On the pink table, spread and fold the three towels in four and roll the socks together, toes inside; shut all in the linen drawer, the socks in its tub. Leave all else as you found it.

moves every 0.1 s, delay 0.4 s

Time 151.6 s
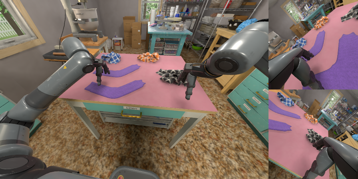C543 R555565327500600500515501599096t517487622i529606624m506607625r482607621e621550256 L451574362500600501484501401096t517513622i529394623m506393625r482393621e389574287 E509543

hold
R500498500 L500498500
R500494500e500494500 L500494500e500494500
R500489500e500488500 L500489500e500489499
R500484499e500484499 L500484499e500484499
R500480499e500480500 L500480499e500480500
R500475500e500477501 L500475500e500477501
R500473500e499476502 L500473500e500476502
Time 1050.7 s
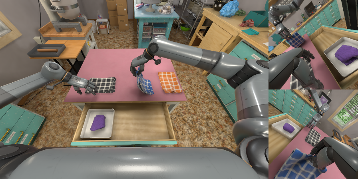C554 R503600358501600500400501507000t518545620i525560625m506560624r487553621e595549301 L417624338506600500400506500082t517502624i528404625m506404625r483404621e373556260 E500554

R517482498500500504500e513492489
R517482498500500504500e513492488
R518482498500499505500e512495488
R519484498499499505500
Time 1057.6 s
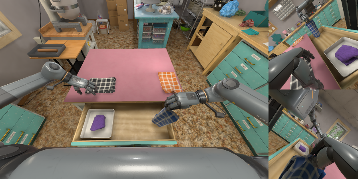C554 R543608300450587499413450499000t518545620i525560625m506560624r487553621e624558227 L417624338506600500400506500082t517502624i528404625m506404625r483404621e372556260 E500554

R487503500
R487504500501500501500
R487505500
R487505499500499500500
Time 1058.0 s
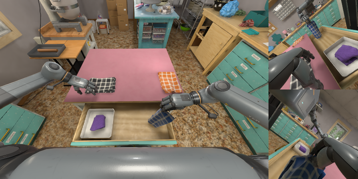C554 R537610300450586498414450499000t518545620i525560625m506560624r487553621e624559230 L417624338506600500400506500082t517502624i528404625m506404625r483404621e372556260 E500554

R487505500
R488506500e499504509
R488506500e499504508
R488506500e499505508
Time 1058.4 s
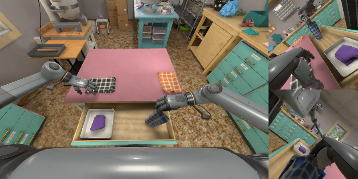C554 R531612300449586498414449498000t518545620i525560625m506560625r487553621e624562234 L417624338506600500400506500082t517502624i528404625m506404625r483404621e372556261 E500554

R488506500
R488506500
R488507500
R488507500
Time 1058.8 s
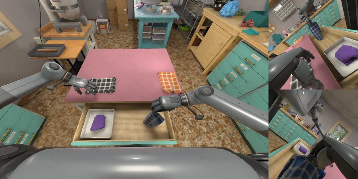C554 R526615300449586498414449498000t518545620i525560625m506560625r487553621e624564237 L417624338506600500400506500082t517502624i528404625m506404625r483404621e372556261 E500554

R488507500
R488507500500500499500
R488507500500500497500
R488507500501500497500
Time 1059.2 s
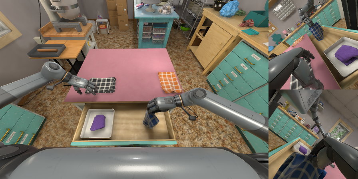C554 R520618300449586498414449498000t518545620i525560625m506560625r487553621e623568240 L417624338506600500400506500082t517502624i528404625m506404625r483404621e372556260 E500554

R489508499501500496500
R489508499500500496500
R489507500500500496500
R489508500501500495500e497503513
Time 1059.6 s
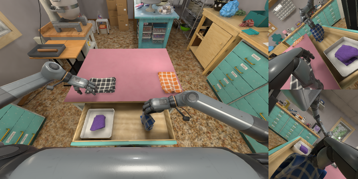C554 R515621300452588498412452498000t518545620i525560625m506560624r487553621e621571245 L417624338506600500400506500082t517502624i528404625m506404625r483404621e372556260 E500554

R489508500501500495500e496503513
R489508500500500495500e495506512
R489509500500501494500
R489509499501501494500
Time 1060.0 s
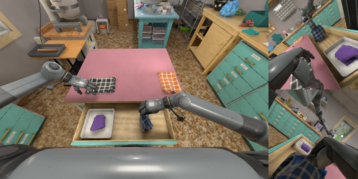C554 R510625300458591498409458497000t518545620i525560625m506560624r487553621e620573250 L417624338506600500400506500082t517502624i528404625m506404625r483404621e372556260 E500554

R489509499501500493500
R489509499500500492500
R489509500500501492500
R490509500501501492500
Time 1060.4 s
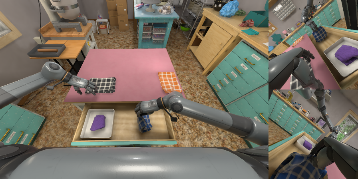C554 R505630300466594498406466498000t518545620i525560625m506560624r487553621e617577255 L417624338506600500400506500082t517502624i528404625m506404625r483404621e372556260 E500554

R491508500501501493500
R492508500500501493500t504523488
R494506500500500494500
R496503500501500496500
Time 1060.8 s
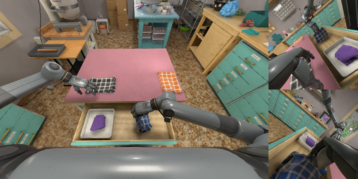C554 R501634299478598499402478498000t518545620i525560625m506560624r487553621e612584259 L417624338506600500400506500082t517502624i528404625m506404625r483404621e372556260 E500554

hold
hold
R500500499
hold
